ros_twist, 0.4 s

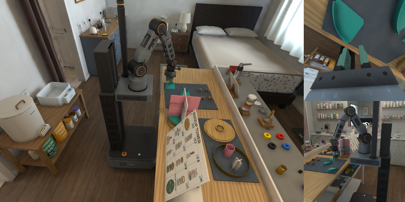R 333 194 107, 0 -1 -100, 71 -70 1, 26. Base. Camera 179 -1075 900, 0 77 -64, 100 3 3

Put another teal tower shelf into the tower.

twist: {linear: {x: 0.000, y: 0.137, z: -0.084}, angular: {x: 0.01, y: 0.00, z: 0.01}}
gripper: {position: 0.026}
cmd_vel: {linear: {x: 0.000, y: 0.000}, angular: {z: 0.000}}
